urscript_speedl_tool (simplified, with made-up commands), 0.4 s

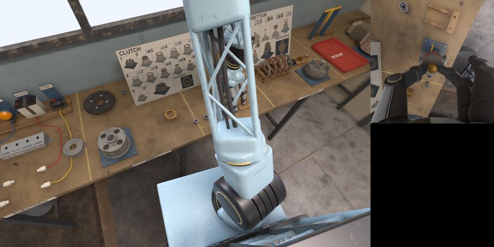R 203 695 614, 0 100 1, 61 0 -80, 22, tips 0 -24 175, 30 94 176, 0 22 178, -30 100 175. Camera 835, 0 85 53, 100 0 0

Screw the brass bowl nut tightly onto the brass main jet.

speedl(in_tool([0.002, 0.001, 0.000, 0.00, 0.00, -1.49]), a=5)
rq_move(202)
set_thumb([0.000, -0.012, 0.000])
set_index([0.000, 0.000, 0.000])
set_middle([0.000, 0.013, 0.000])
set_ring([0.000, 0.000, 0.000])
